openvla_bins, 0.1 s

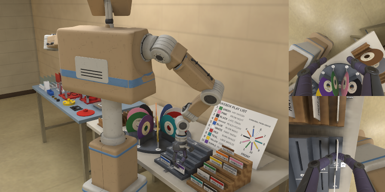R 182 363 1525, -3 96 28, -81 15 -57, 0, tips 0 -7 146, 0 7 146. L -358 -9 1877, 1 97 25, -3 -25 97, 52, tips 0 34 146, 0 -34 146. Base. Camera 880, -1 -95 -31

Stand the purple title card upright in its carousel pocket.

128 128 128 128 128 128 0 128 128 128 128 128 128 128 128 128 128 128 128 106 128 128 128 128 128 128 128 128 128
